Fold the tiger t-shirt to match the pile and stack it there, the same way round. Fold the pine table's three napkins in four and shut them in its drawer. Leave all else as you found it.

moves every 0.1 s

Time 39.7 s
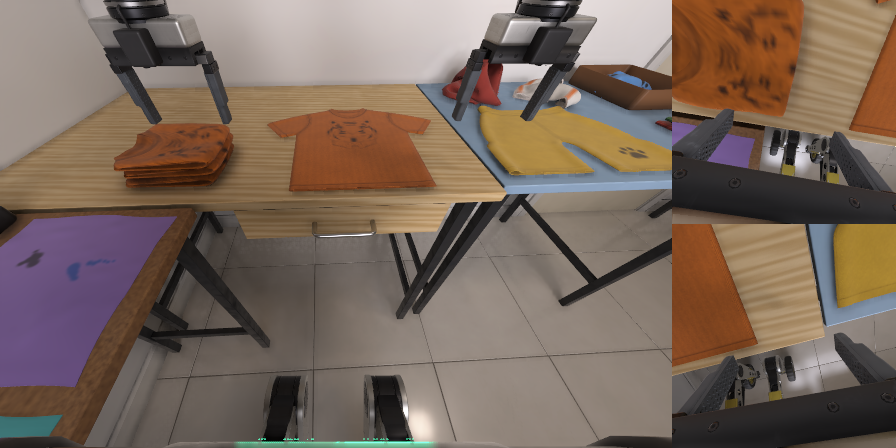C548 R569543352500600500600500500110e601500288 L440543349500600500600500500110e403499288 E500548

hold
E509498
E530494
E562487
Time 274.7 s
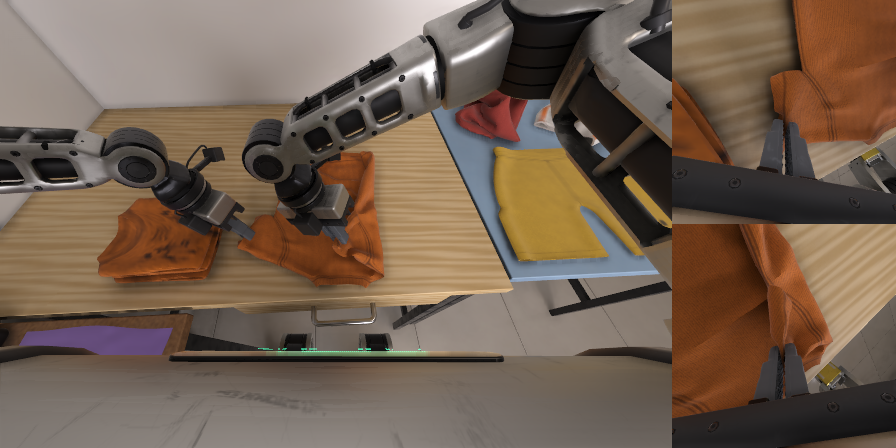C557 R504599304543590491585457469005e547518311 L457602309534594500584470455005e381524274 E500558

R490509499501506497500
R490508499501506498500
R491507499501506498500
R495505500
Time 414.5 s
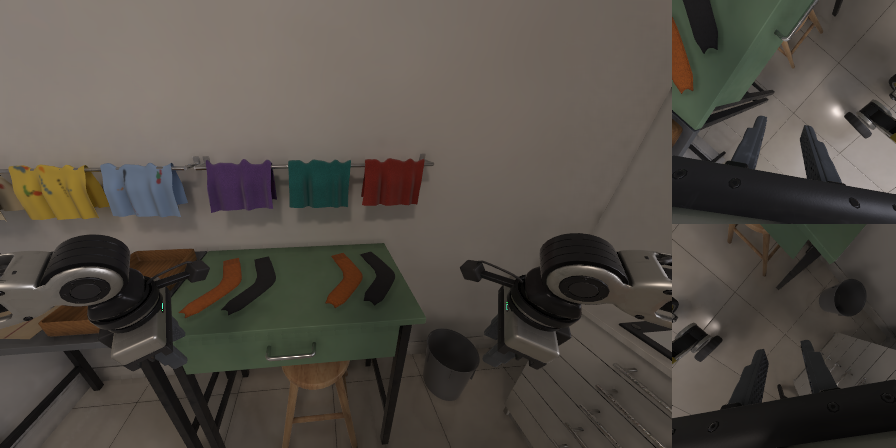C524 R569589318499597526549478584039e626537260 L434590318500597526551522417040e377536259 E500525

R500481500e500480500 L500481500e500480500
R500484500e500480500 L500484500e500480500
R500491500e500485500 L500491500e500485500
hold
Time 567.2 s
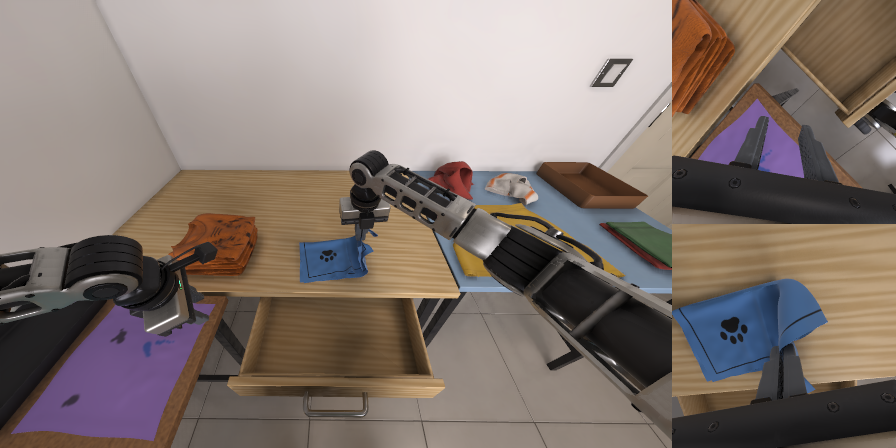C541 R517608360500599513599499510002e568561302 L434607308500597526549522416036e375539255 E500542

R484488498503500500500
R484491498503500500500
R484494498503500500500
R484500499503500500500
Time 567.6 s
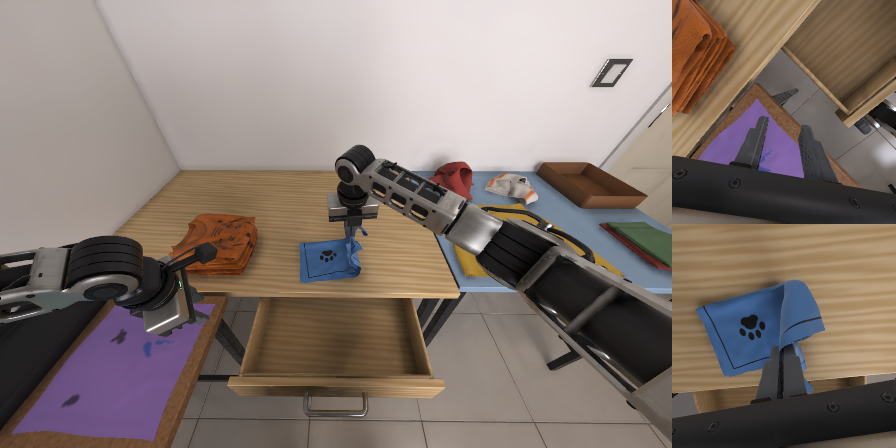C541 R510604359500599517599498510002e564559303 L434607308500597526549522416036e375539255 E500542

R483505499503500500500
R483510498503500500500
R484512498503500500500
R484514498503500500500
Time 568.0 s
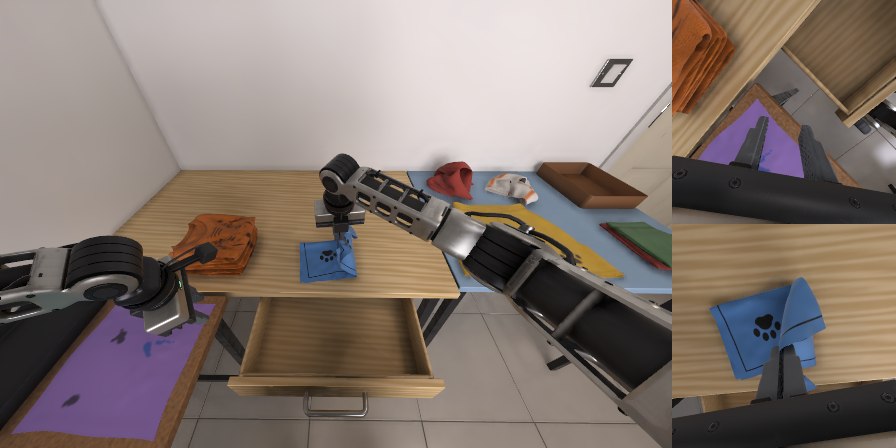C541 R503607358500598522599498510002e560561303 L434607308500597526549522416036e375539255 E500542

R485515498503500500500
R485516498503500500500
R485515499503500500500
R485515499503500500500
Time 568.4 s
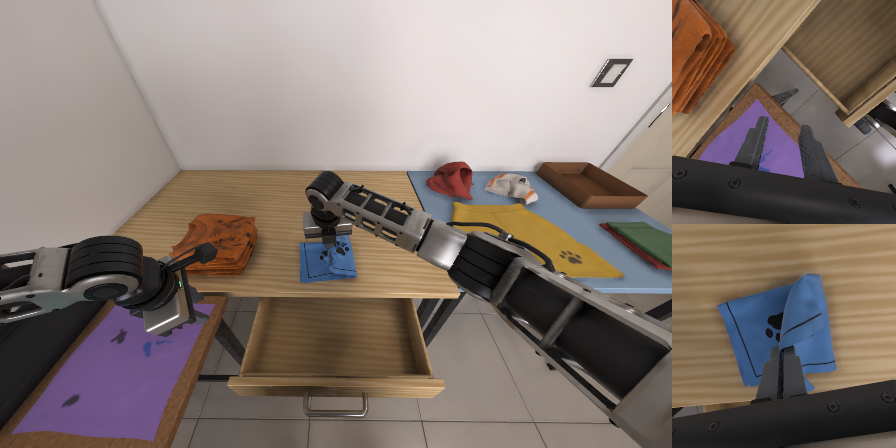C541 R496614358501597526599497510002e554564301 L434607308500597526549522416036e375539255 E500542

R485515498503500501500
R486514498
R487513499502500500500
R492508499
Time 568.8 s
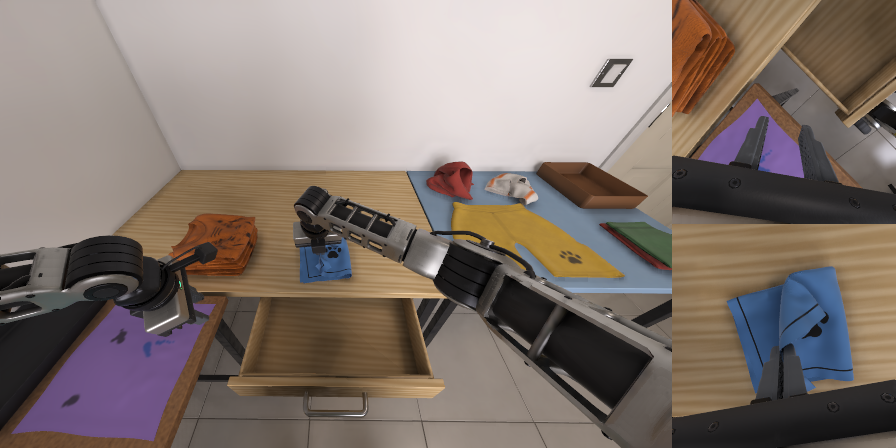C541 R490620357500596529599497510002e549566300 L434607308500597526549522416036e375539255 E500542

hold
hold
hold
hold
hold
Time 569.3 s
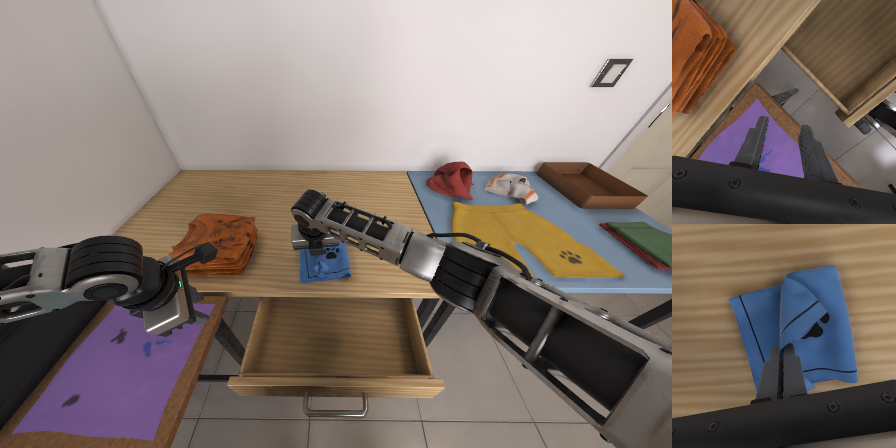C541 R489621357500596530599497510002e549567300 L434607308500597526549522416036e375539255 E500542

R498502500503499496500
R496505500505499493500
R494506500506499492500
R494505499506499492500
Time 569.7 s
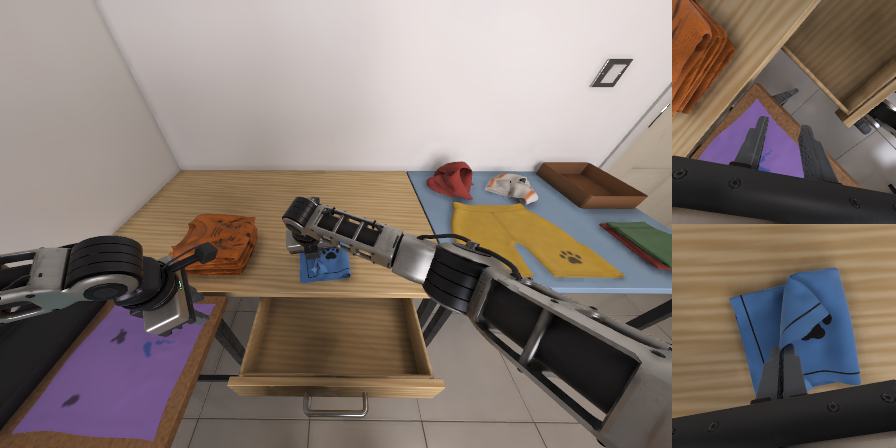C541 R488623357507593535599488511002e545566299 L434607308500597526549522416036e375539255 E500542

R494505499506499492500
R494505499505499491500
R494505500505499491500
R494505500506498492500
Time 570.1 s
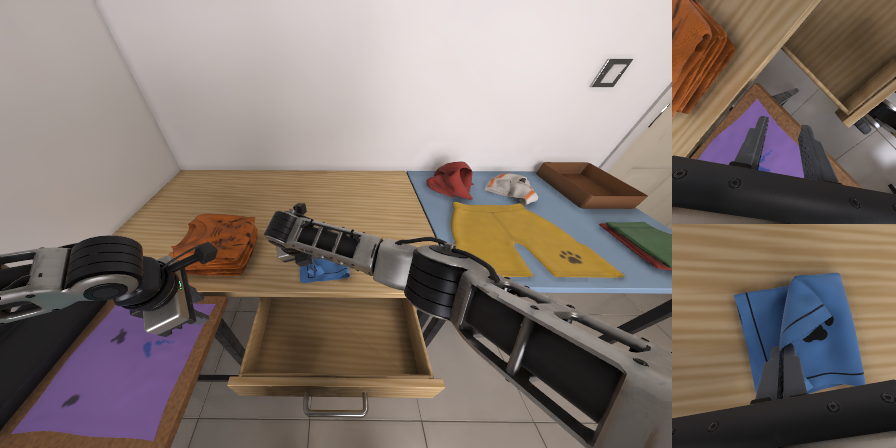C541 R485625357519588543596474511002e537566297 L434607308500597526549522416036e375539255 E500542

R495505499506498492500
R494505499506499492500
R494505499506499492500
R494505499505499492500
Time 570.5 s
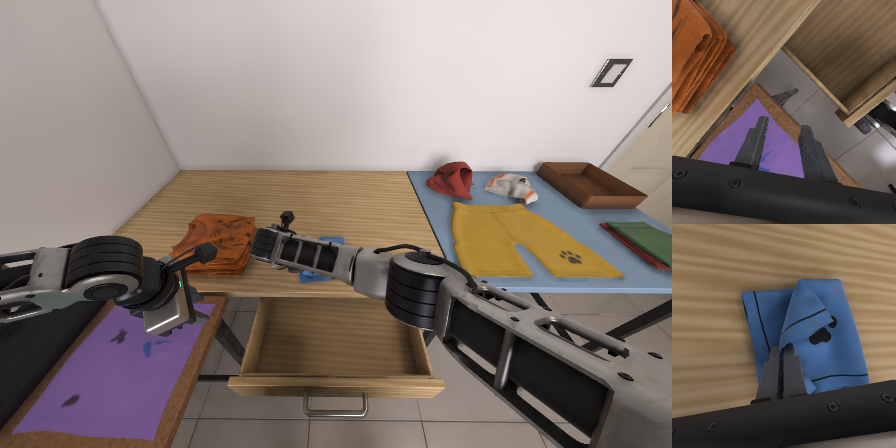C541 R483627356528581551592462510002e529566294 L434607308500597526549522416036e375539255 E500542

R497503499503499495500
hold
hold
R500500500
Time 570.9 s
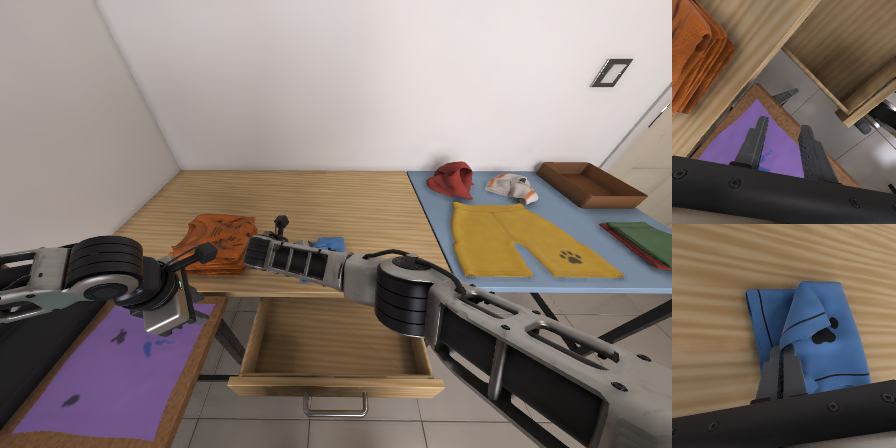C541 R482628356531578554590458510002e525566293 L434607308500597526549522416036e375539255 E500542

hold
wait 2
R500499500500500500510
R500498500500500500518
hold
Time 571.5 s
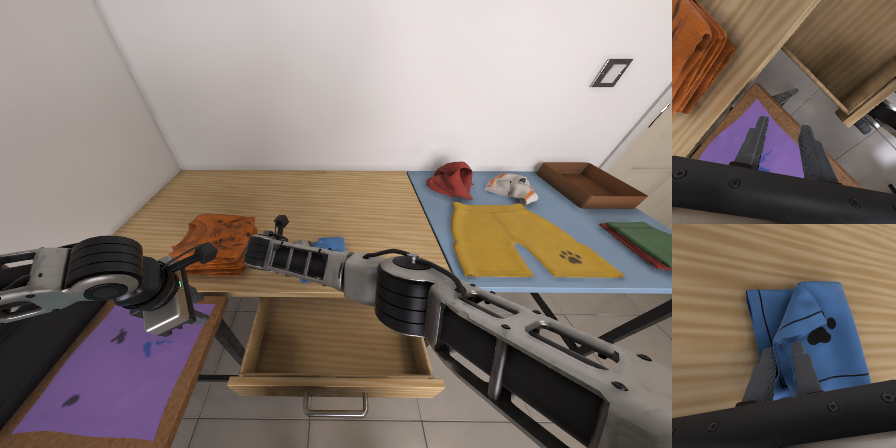C541 R482628356531579554590458510020e526566293 L434607308500597526549522416036e375539255 E500542

R500499500
R498500500498500503500
R495500500497501507500
R493500500497501508500
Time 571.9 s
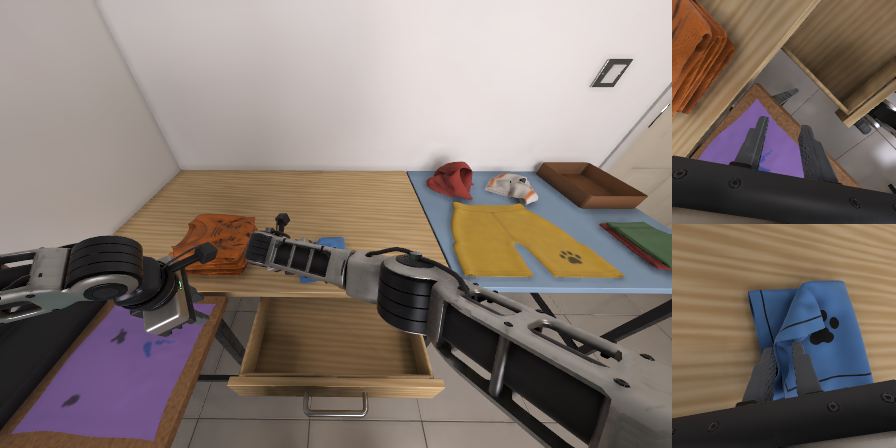C541 R481627356527581552592463510020e527566293 L434607308500597526549522416036e375539255 E500542

R490501499496501508500
R488501499496501509500
R488501499496501509500
R490501499497501508500
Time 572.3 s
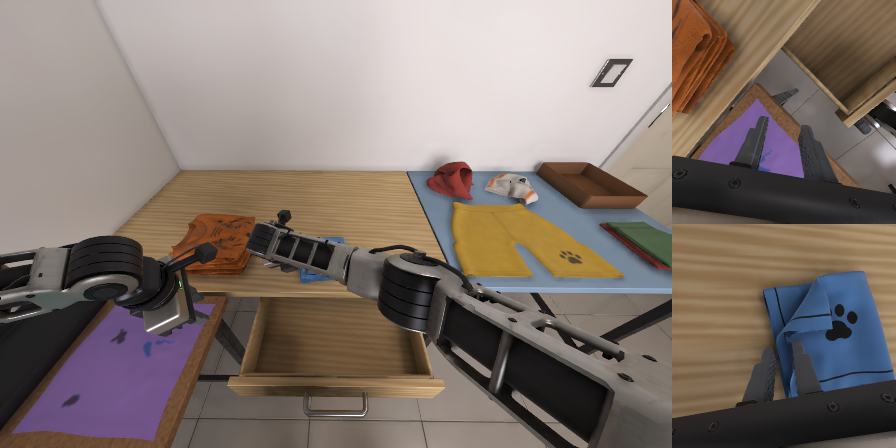C541 R476628356517587546596475510020e527565294 L434607308500597526549522416036e375539255 E500542

R491500499497500508503e504498504
R493495499498500505500
R496489499
R497484498
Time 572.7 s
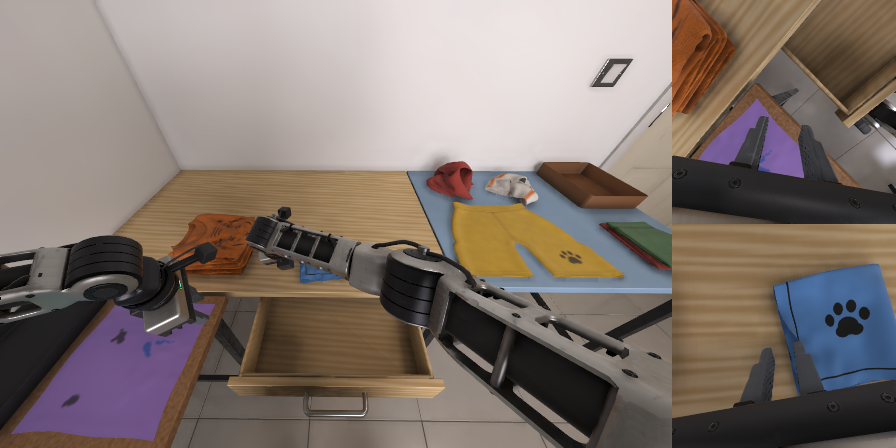C541 R473626355511589544598483510023e528564295 L434607308500597526549522416036e375539255 E500542

R498480499500500500503
R499481499
R499484498
R501489498498500501500
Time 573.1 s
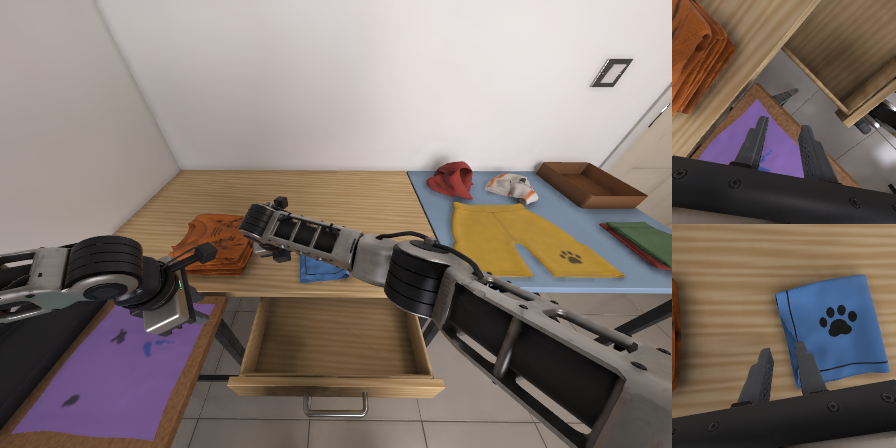C541 R472618354511589544598483510026e530562297 L434607308500597526549522416036e375539255 E500542

R504493498496500502504
R509495499495501502500
R513495499495501502500
R517495499496500502500
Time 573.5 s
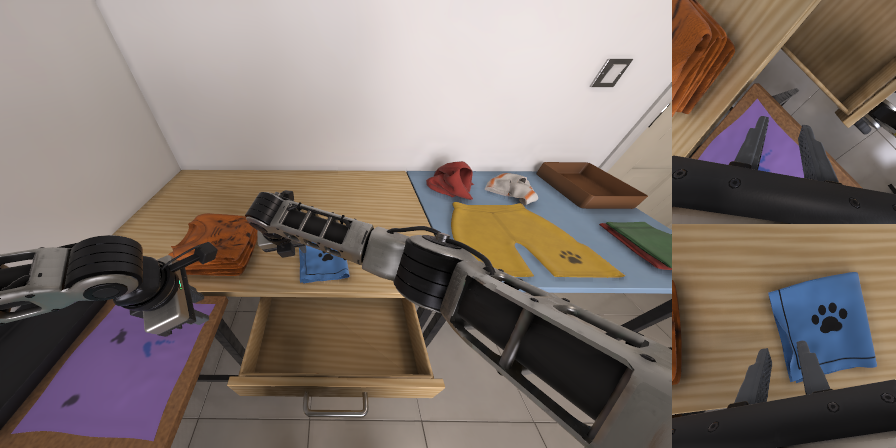C541 R476615354508592538599487511030e535562299 L434607308500597526549522416036e375539255 E500542

R520496499496500502504
R524497499495501502500
R528497500495501502500
R532498500495500503500e533502505
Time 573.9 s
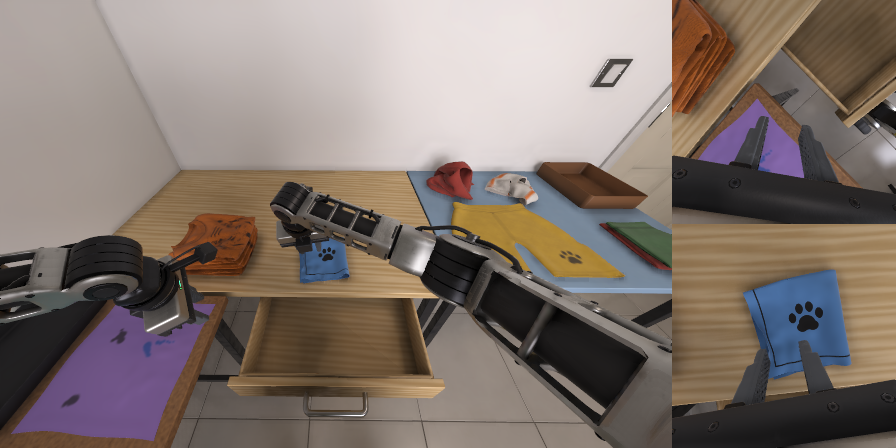C541 R486613353505595531599491511034e546564301 L434607308500597526549522416036e375539255 E500542

R535498501495500503504
R538498501495501502500
R540499501495501502500
R543499502496500502500
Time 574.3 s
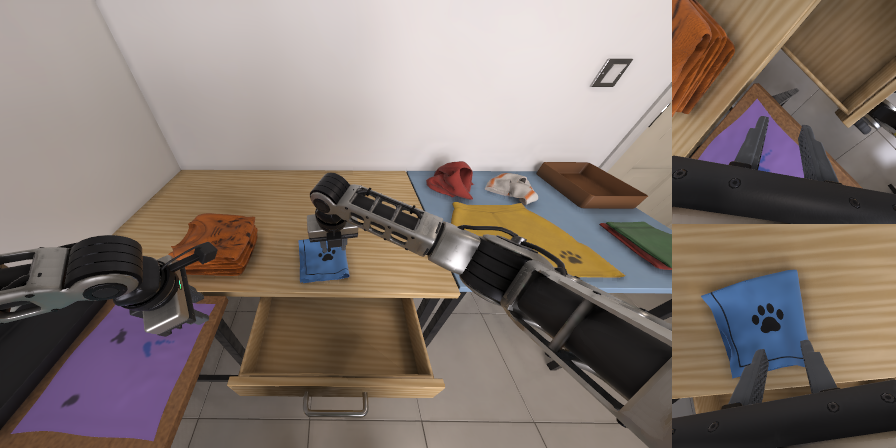C541 R503612354502597525599496511038e562565301 L434607308500597526549522416036e375539255 E500542

R542500501496500502500
R527500500497501501500
hold
R500500500
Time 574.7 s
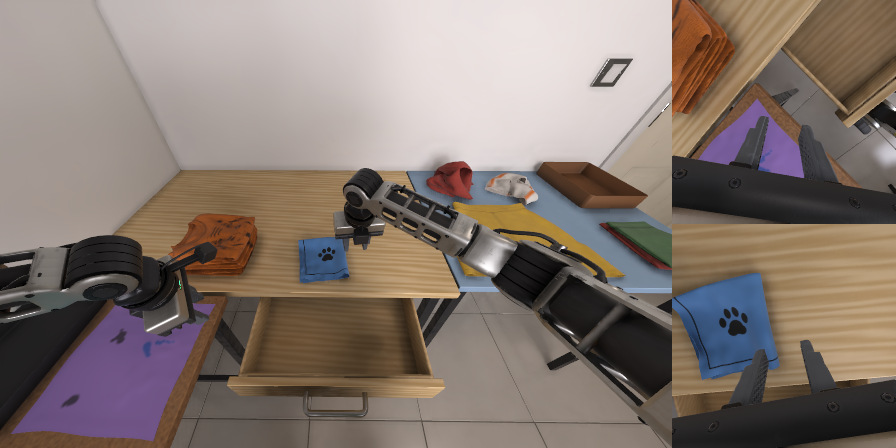C541 R514612354500598521599498510038e571566299 L434607308500597526549522416036e375539255 E500542

hold
R499501501499500500503
R493506506497500500500
R487512511495500500500
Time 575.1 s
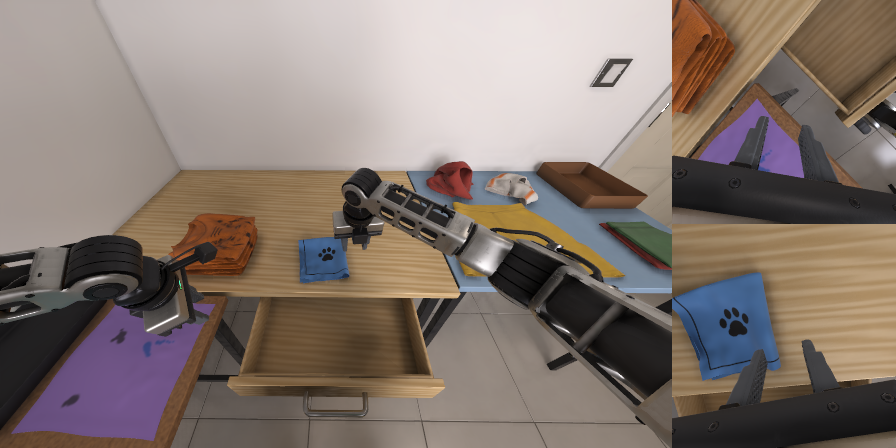C541 R513613355500598519599498510041e569565300 L434607308500597526549522416036e375539255 E500542

R486515512494500500500
R488515511493500500500
R490514509493500500500
R491513508494500500503
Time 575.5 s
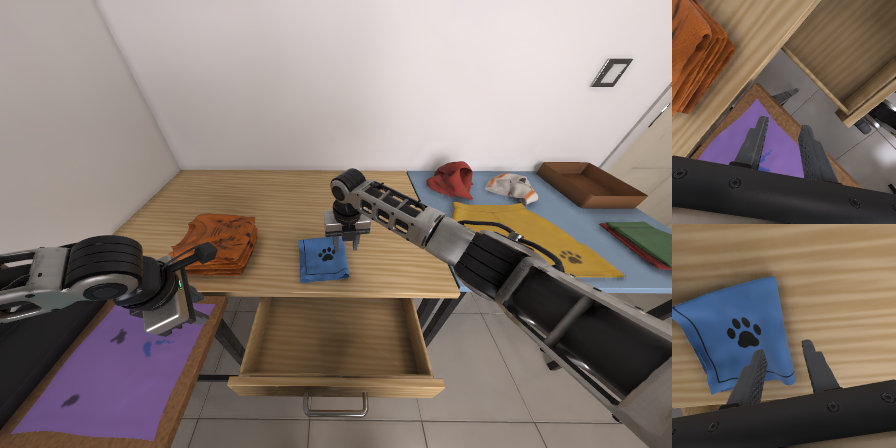C541 R508620360500600508599499510041e556563302 L434607308500597526549522416036e375539255 E500542

R493513505494500500500
R496513502494500500500
R499513500
R500514499499500500500
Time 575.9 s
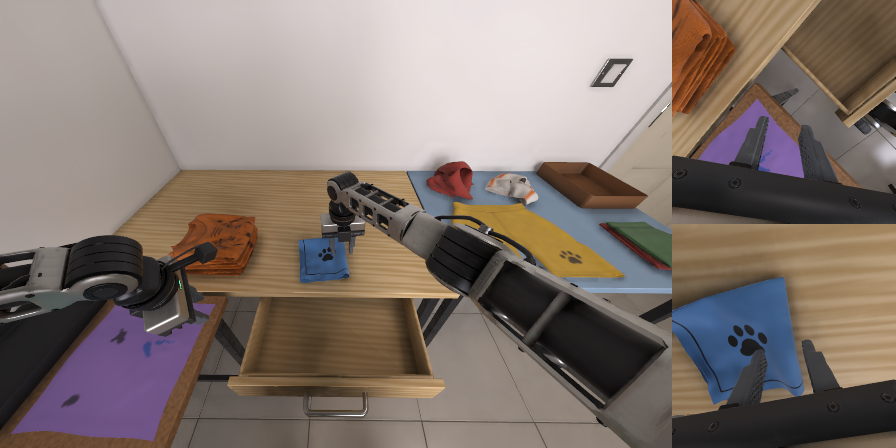C541 R506625361500600500599500510041e546561302 L434607308500597526549522416036e375539255 E500542

R501513500
R500511500
R499508500
R500506500
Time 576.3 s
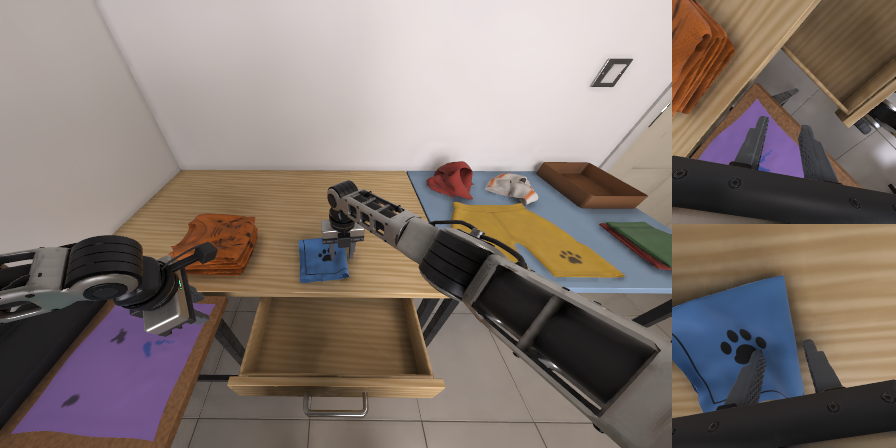C541 R506630361500600500599500510044e544562301 L434607308500597526549522416036e375539255 E500542

R500504501
R500503500
R500501500
hold
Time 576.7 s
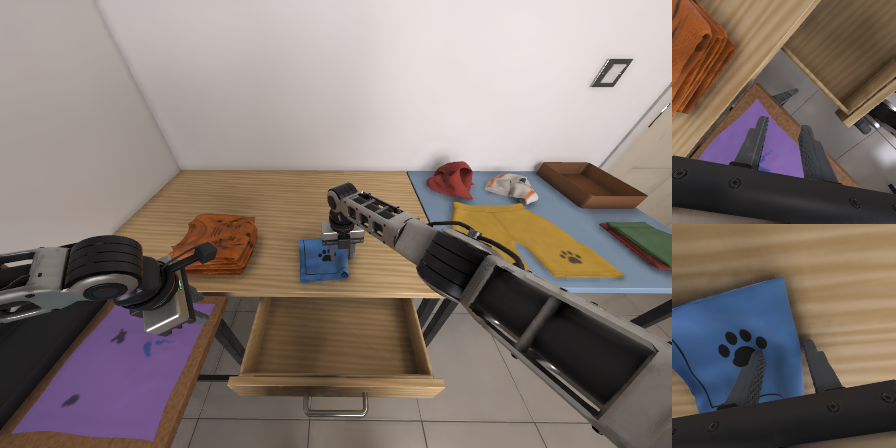C541 R506631361500600500599500510044e543562301 L434607308500597526549522416036e375539255 E500542

R500501500500500500495
hold
hold
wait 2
R500501500
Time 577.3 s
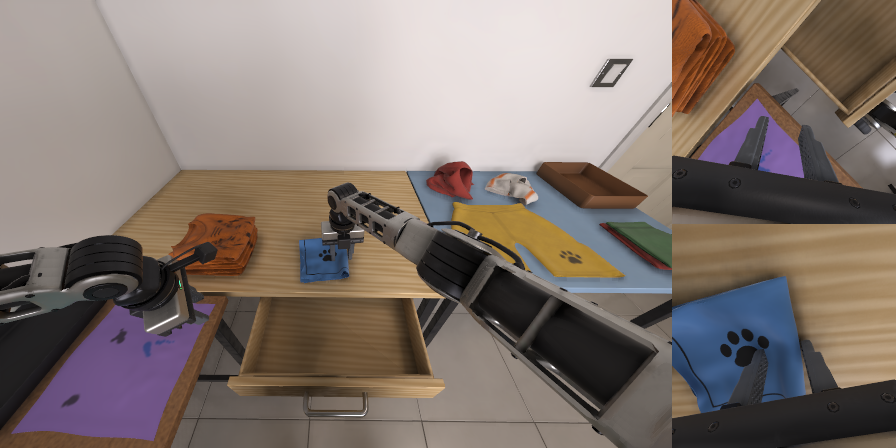C541 R506631361500600500599500510040e543562301 L434607308500597526549522416036e375539255 E500542

R500501500500500500495
hold
R500501500500500500496
R499501500
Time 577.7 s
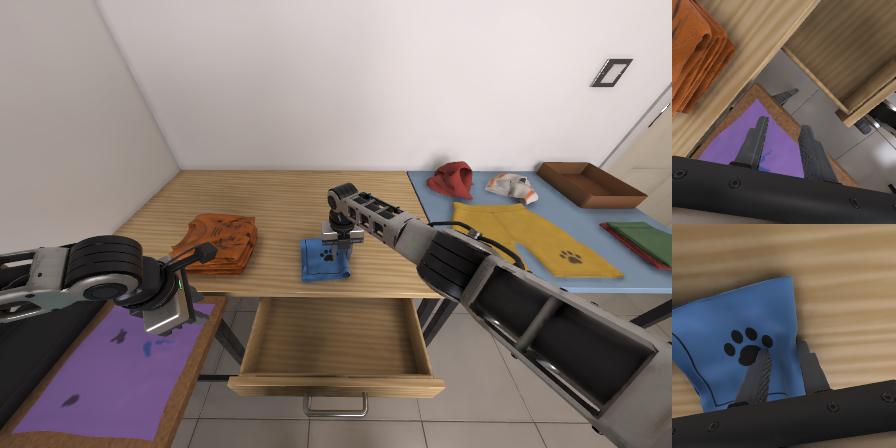C541 R506631361499600500599501510031e543562301 L434607308500597526549522416036e375539255 E500542

R498501500500500500495
R497501500
R497501499500500500496
R497501499
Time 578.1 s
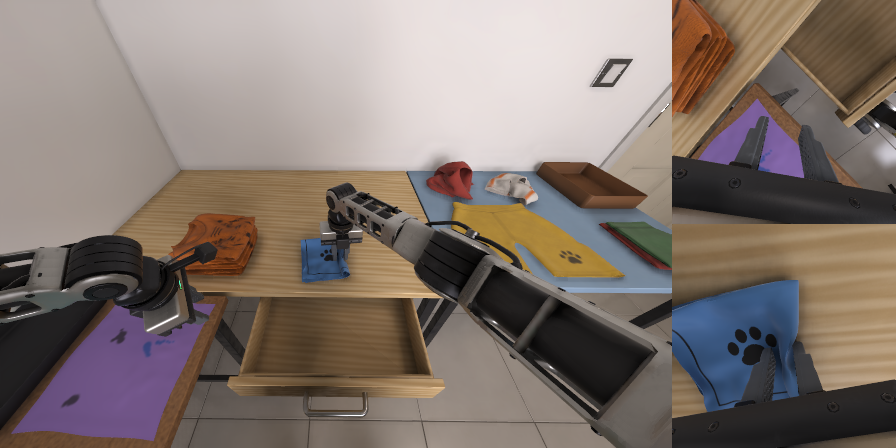C541 R504631361499600500599501510022e542562301 L434607308500597526549522416036e375539255 E500542

R498501500500500499495
R497501500
R497501500500500500495
R496501499
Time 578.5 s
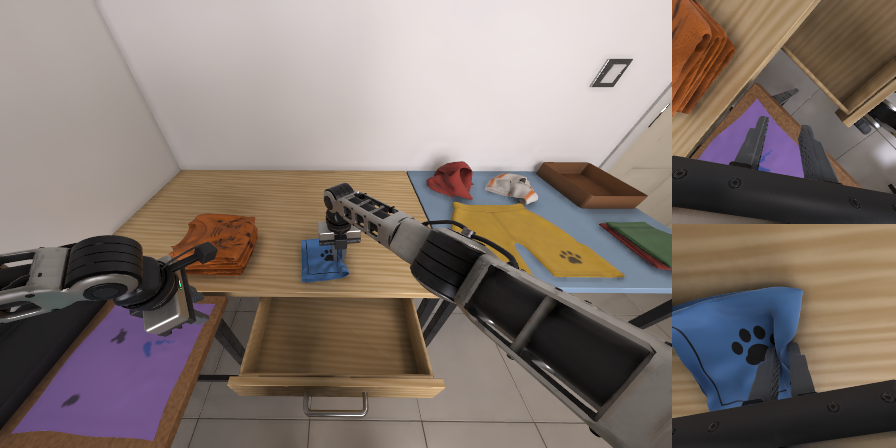C541 R504631361500600500599500510013e541561301 L434607308500597526549522416036e375539255 E500542

R496501499500500500494
R495501499500500500494
R495501500500500500495
hold
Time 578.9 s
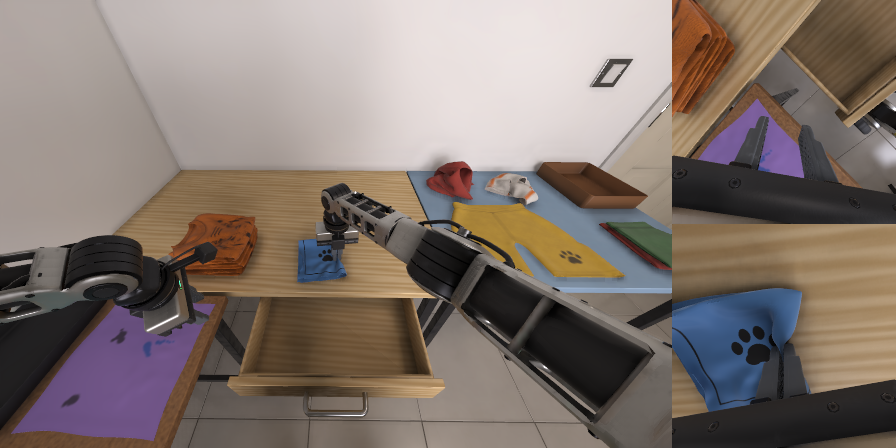C541 R502631361500600500599500510003e539560301 L434607308500597526549522416036e375539255 E500542

hold
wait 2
R499500500
R499498500
R499494500
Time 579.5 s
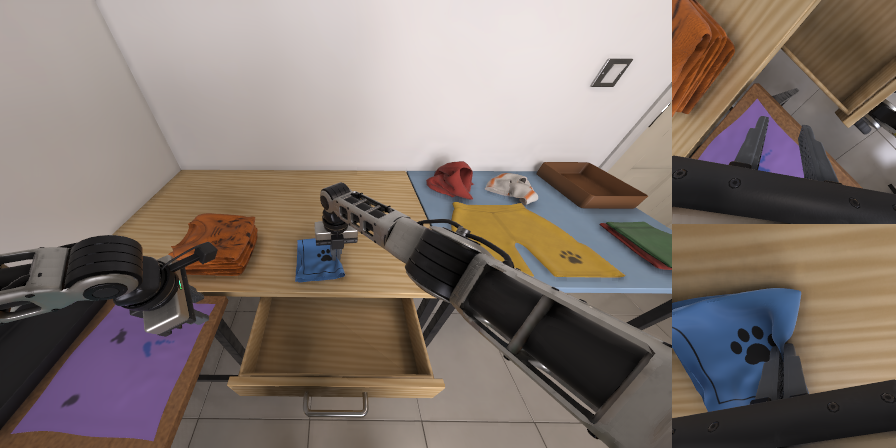C541 R501631361500600500599500510003e539560301 L434607308500597526549522416036e375539255 E500542

R499491500
R498488500
R498486500
R498485500
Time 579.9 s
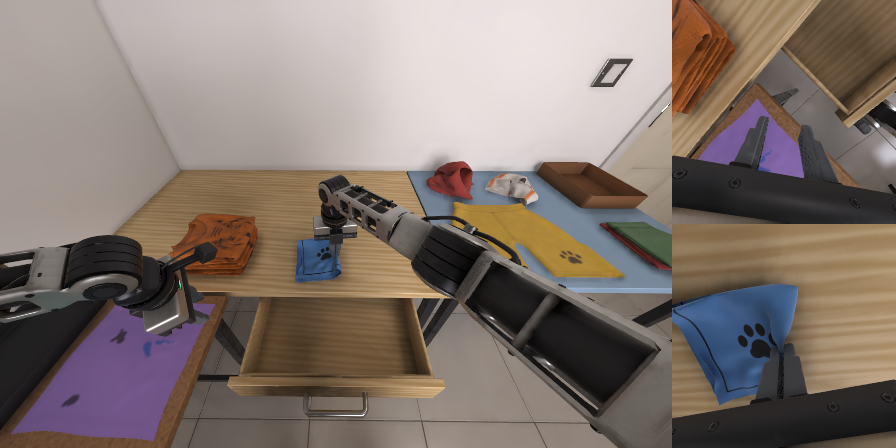C541 R501625361500600500599500510003e541560301 L434607308500597526549522416036e375539255 E500542

R498485500
R499490500
R500496500
hold
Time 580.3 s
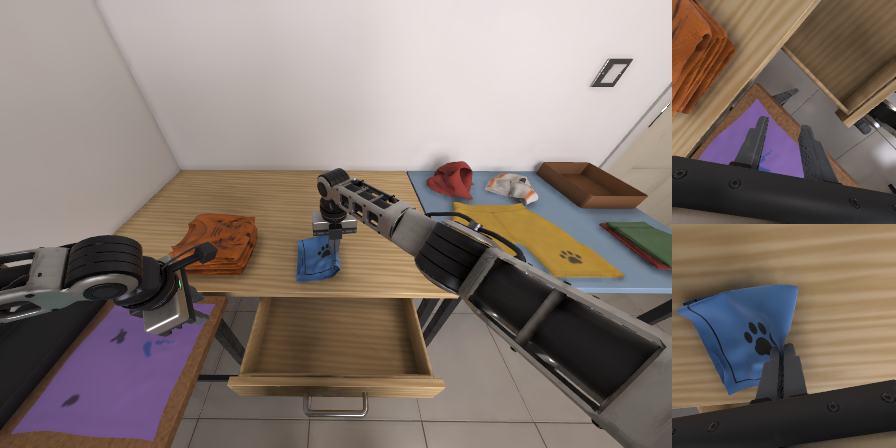C541 R500622360500600500599500510003e542559302 L434607308500597526549522416036e375539255 E500542

hold
R498491500500500502500
R496482499501500504500e514497505
R495478499501501505500
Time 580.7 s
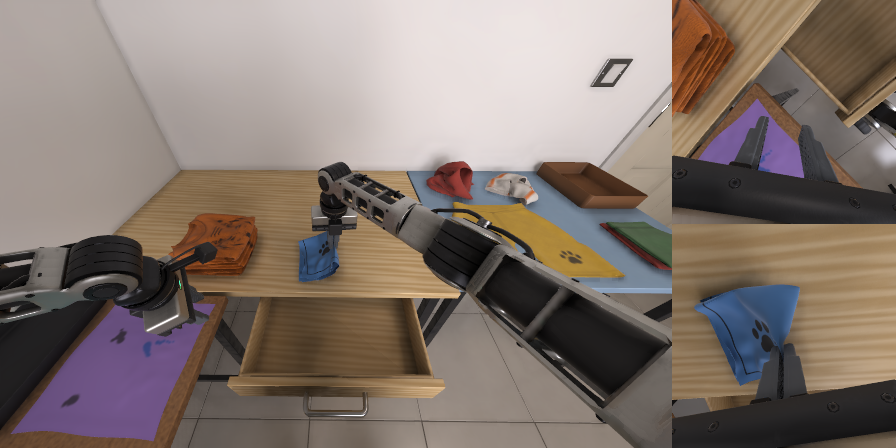C541 R499617360496600501599504510003e545558303 L434607308500597526549522416036e375539255 E500542

R494480498501501505500
R493481498501501505500
R492481498501501505500
R492483497501501504500
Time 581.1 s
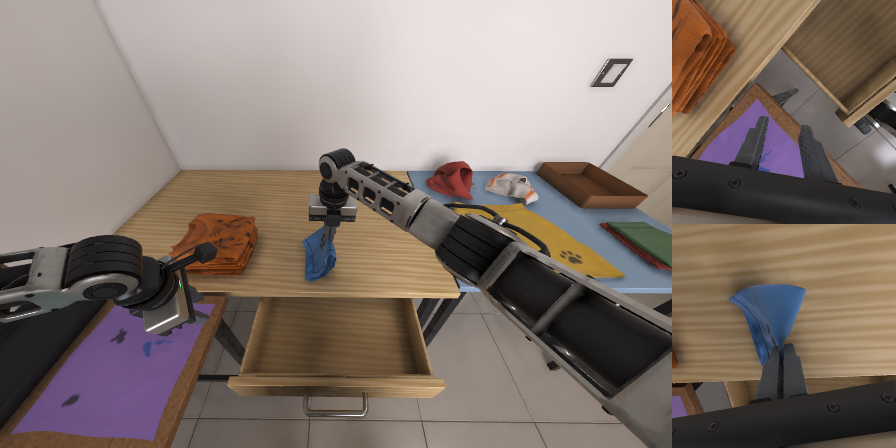C541 R496608359489599503599511509003e550558304 L434607308500597526549522416036e375539255 E500542

R492484496501500504500
R492486496501500505500
R492488496501501505500
R491490496500501505500
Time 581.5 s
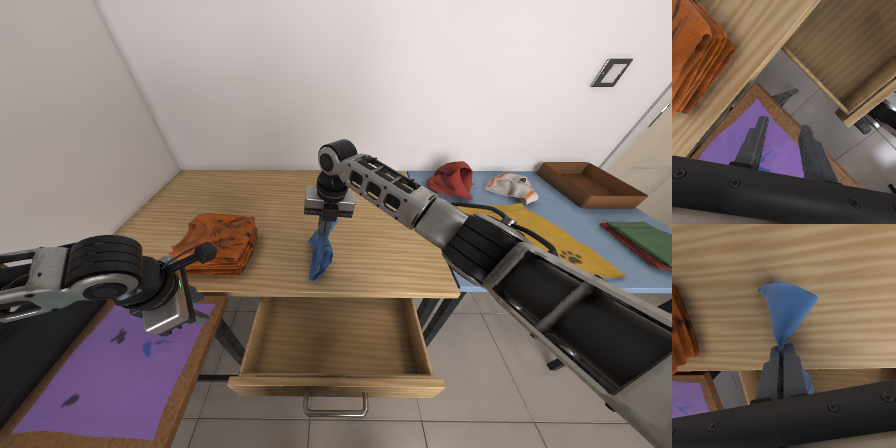C541 R492602358482598505598518508003e552558304 L434607308500597526549522416036e375539255 E500542

R490491495500501505500
R490493493500501504500
R490494490500501504500
R489495487499501504500
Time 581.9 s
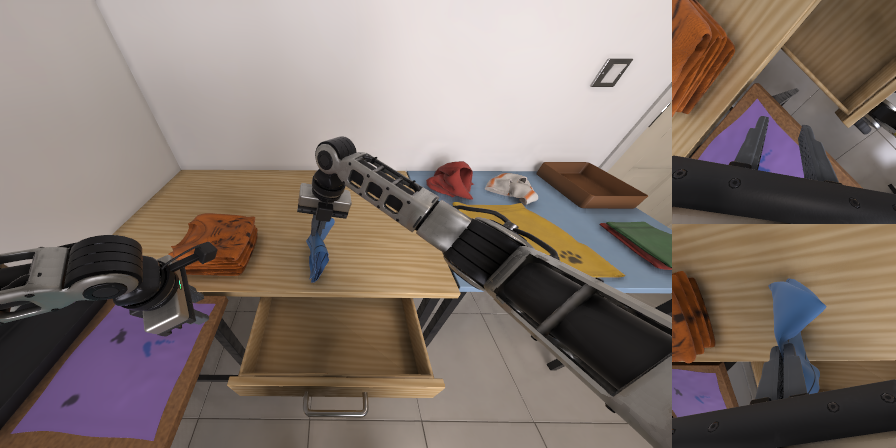C541 R488599354476597505597524507003e553559303 L434607308500597526549522416036e375539255 E500542

R489495484499501504500
R489496480498501504500
R488496478498501504500
R488496477499501504500
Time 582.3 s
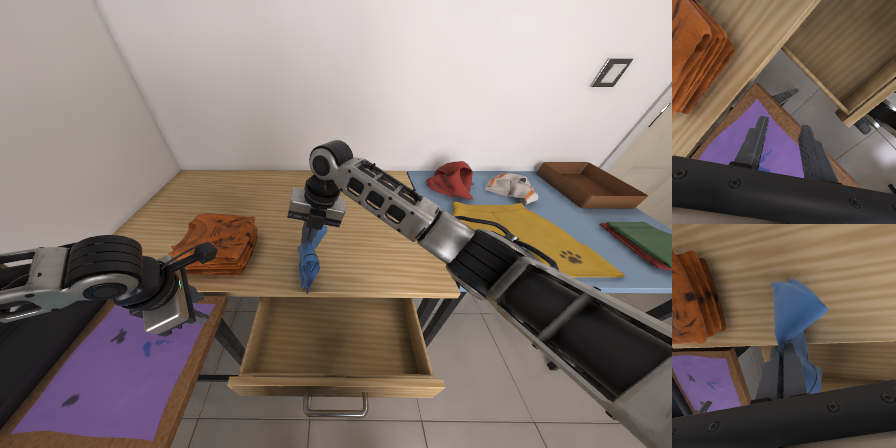C541 R483597345470595503595530504003e555563302 L434607308500597526549522416036e375539255 E500542

R488497477499501503500
R488498477499501503500
R487498477498501504500e502507496
R488500478
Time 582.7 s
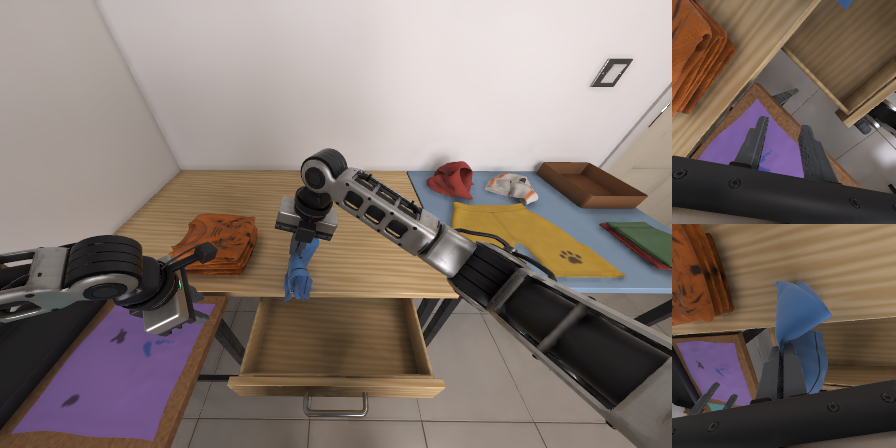C541 R478596335466594502594534502003e556567300 L434607308500597526549522416036e375539255 E500542

R489501479499500503500
R489501479499500503500
R490502479499501503500
R490503479499501502500
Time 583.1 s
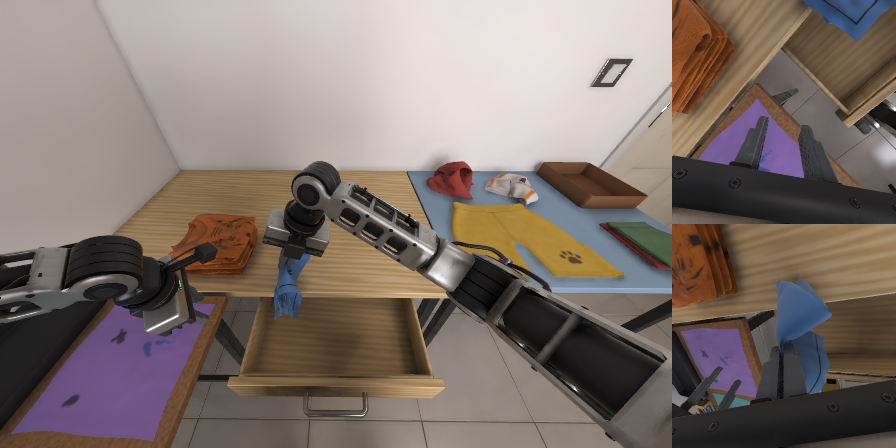C541 R473597326462593502593538501003e555571297 L434607308500597526549522416036e375539255 E500542

R490504479499500502500
R489504478499500503500
R489505478499501503500
R490506478499501502500
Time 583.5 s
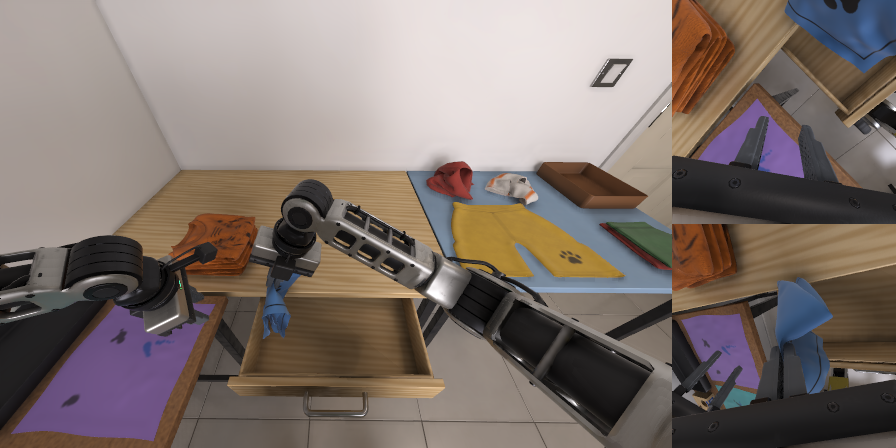C541 R468599316459591501591541500003e554576294 L434607308500597526549522416036e375539255 E500542

R491506479499500502500
R494504487
R498502495
hold
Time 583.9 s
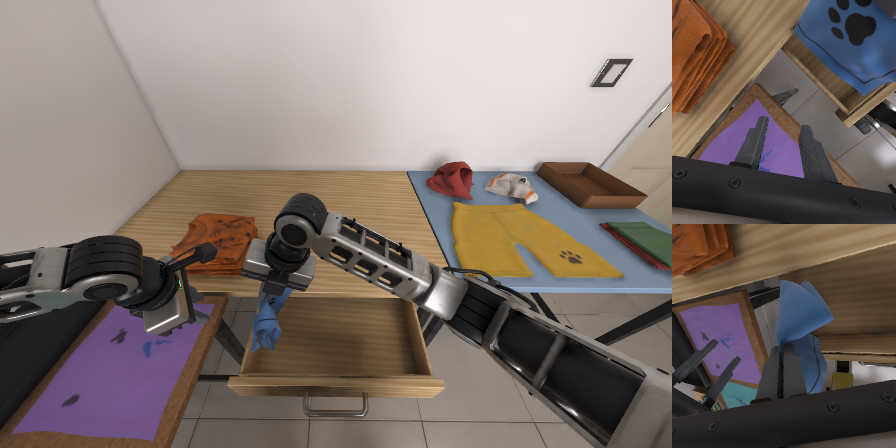C541 R466601312458591500591542500003e554578292 L434607308500597526549522416036e375539255 E500542

hold
hold
hold
hold
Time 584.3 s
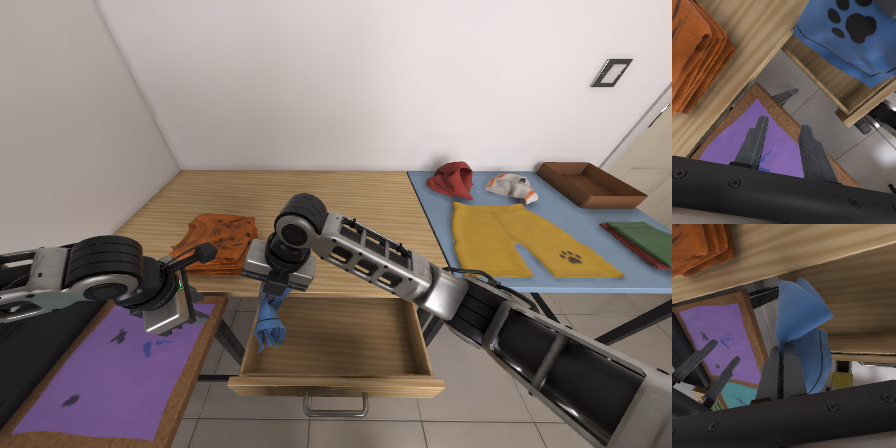C541 R466601312458591500591542500003e554578292 L434607308500597526549522416036e375539255 E500542

hold
hold
hold
hold
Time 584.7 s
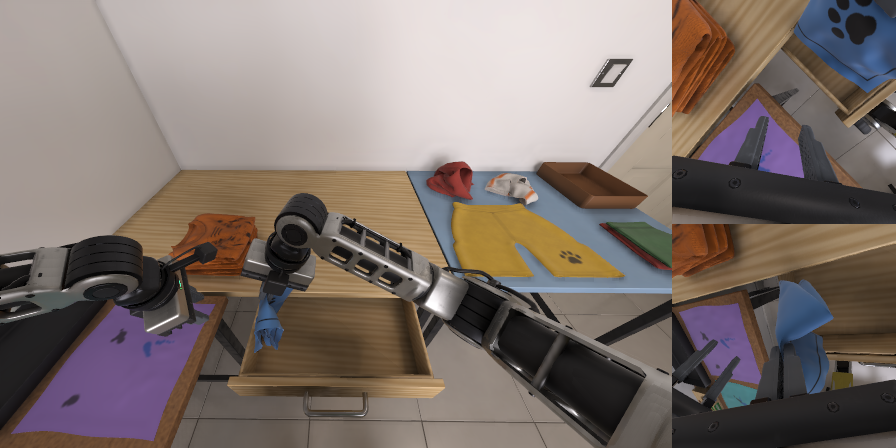C541 R466601312458591500591542500003e554578292 L434607308500597526549522416036e375539255 E500542

hold
hold
hold
hold
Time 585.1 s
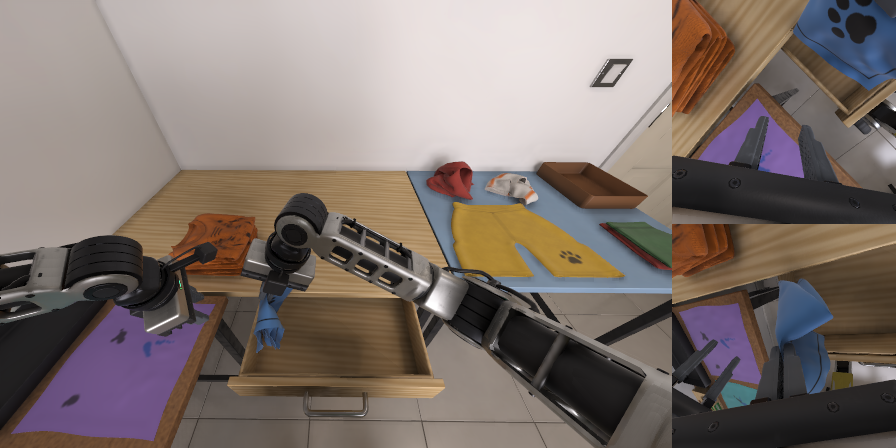C541 R466601312458591500591542500003e554578292 L434607308500597526549522416036e375539255 E500542

hold
hold
hold
hold
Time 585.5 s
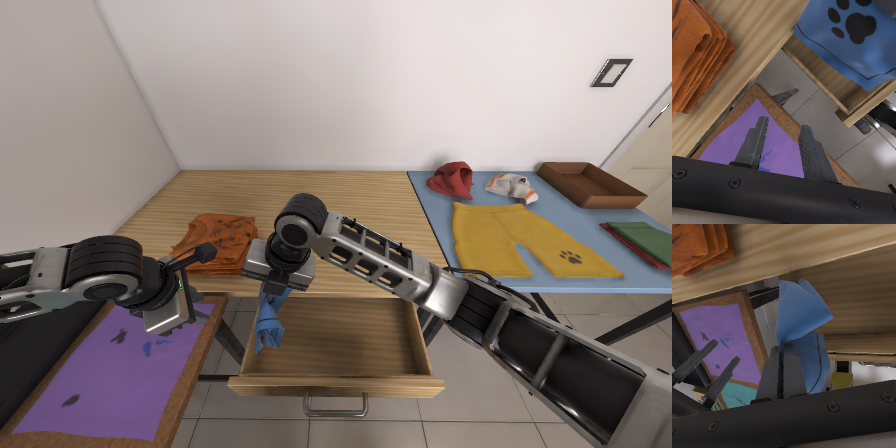C541 R466601312458591500591542500003e554578292 L434607308500597526549522416036e375539255 E500542

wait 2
R499501500
R493509500
R486518500500500501500
R485522501500501502500
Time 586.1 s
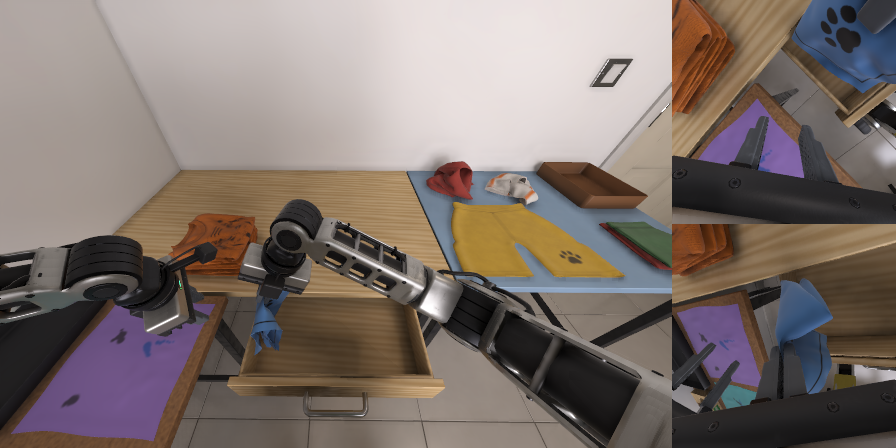C541 R463605312457590500590543500003e552579291 L434607308500597526549522416036e375539255 E500542

R488521501
R492520501500500502500
R494520500
R496519501500500502500
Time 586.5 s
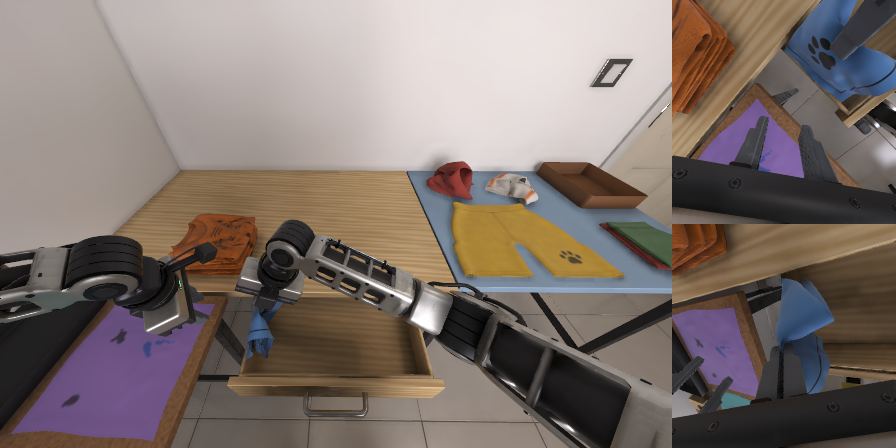C541 R459614312455589500589545499003e550582288 L434607308500597526549522416036e375539255 E500542

R497518501
R499518501500500501500
R500517500501500502500
R503517500
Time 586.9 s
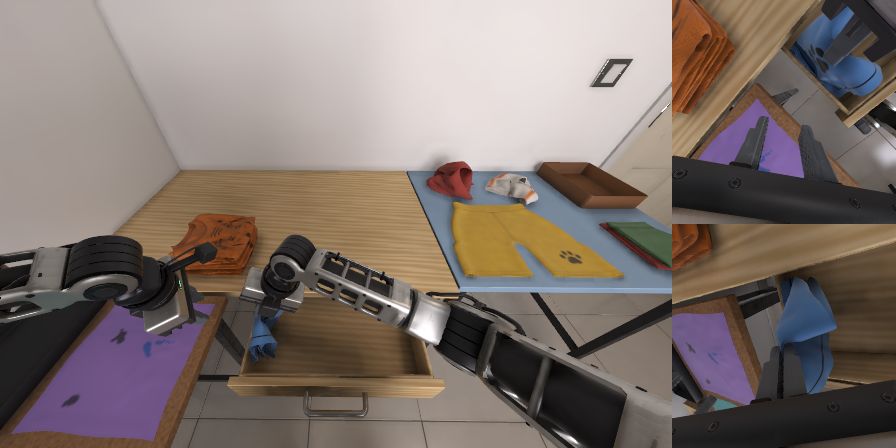C541 R459622312453588500588547499003e550585286 L434607308500597526549522416036e375539255 E500542

R507516500500500502500e511505496
R512515501500500503500
R516513502500500503500
R517513501500500503500
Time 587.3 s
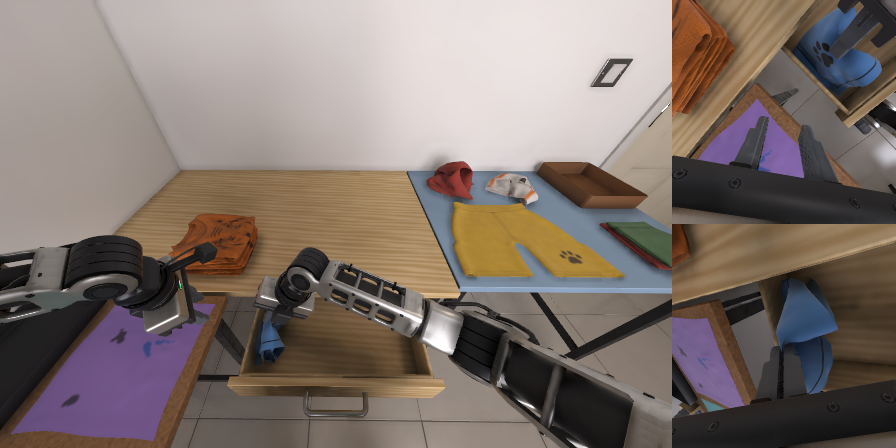C541 R463628313450587501587550500003e556588283 L434607308500597526549522416036e375539255 E500542

R516513500500500503500
R517512500500500504500
R517512501499500504500
R517513501500500503500
